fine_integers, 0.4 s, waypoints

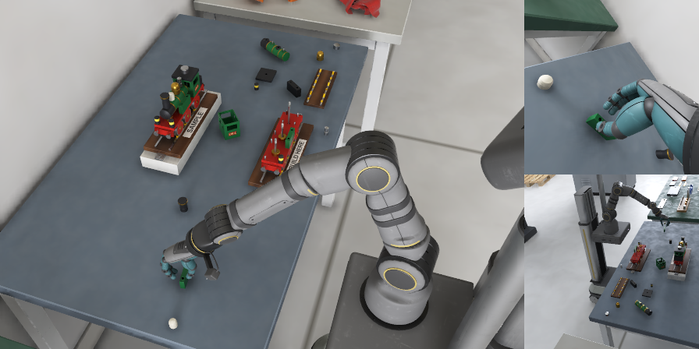R 519 108 48, 0 0 -100, 99 15 0, 21, tips 13 22 105, 20 56 105, 6 56 105. Base. Camera 142 649 1061, 22 -64 -74, -95 -31 -1
51899,10789,4772,20506,23776,-55,2112,1274,2217,10456,1991,5569,10499,570,5610,10533,0,0,0

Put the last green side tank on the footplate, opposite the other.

51804,10770,2620,20509,23778,-55,2125,1288,2174,10450,1990,5635,10496,573,5603,10536,5,-17,-1
